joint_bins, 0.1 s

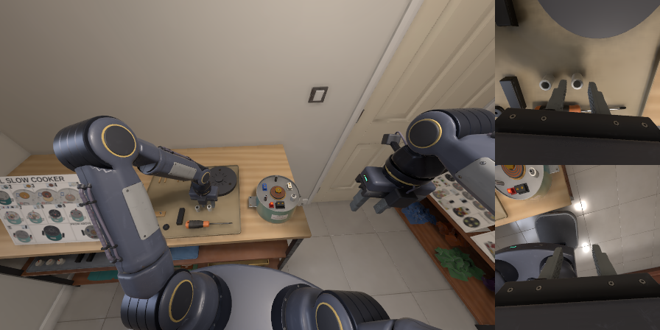R joints -6 -15 5 106 -18 92 11, 282 -263 1222, 0 0 -100, 0 -100 0, 48. L joints 0 34 -4 116 -33 34 27, 408 228 912, 0 0 -100, 5 -100 0, 34. Torso joints 580. Base. Camera 51 9 1593, 67 7 -74, 11 -99 0

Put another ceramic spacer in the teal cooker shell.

128 128 128 128 128 128 128 110 128 131 127 128 127 125 129 80 128 128 128 128
